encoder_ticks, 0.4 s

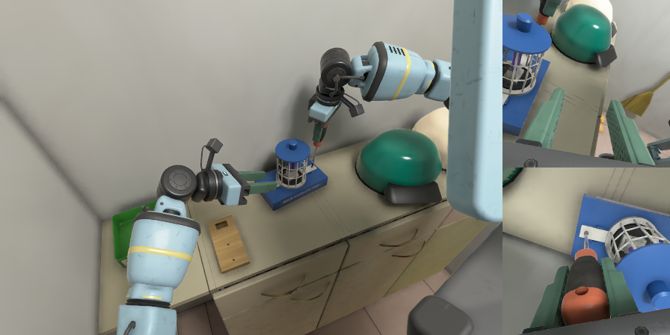R joints 119 27 -91 74 -87 93 -153, 594 -174 193, 10 -2 -100, -34 94 -5, 31. L joints 90 38 -63 82 134 -70 -51, 523 76 219, -19 -91 -36, -97 10 24, 44. Torso joints 469. Base. Camera 176 323 690, 61 -37 -71, -57 -82 -6
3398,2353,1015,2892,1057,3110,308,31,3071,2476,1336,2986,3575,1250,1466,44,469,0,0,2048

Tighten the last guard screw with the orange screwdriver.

3391,2352,1016,2890,1054,3107,493,0,3071,2476,1336,2984,3575,1249,1465,44,469,0,0,2048
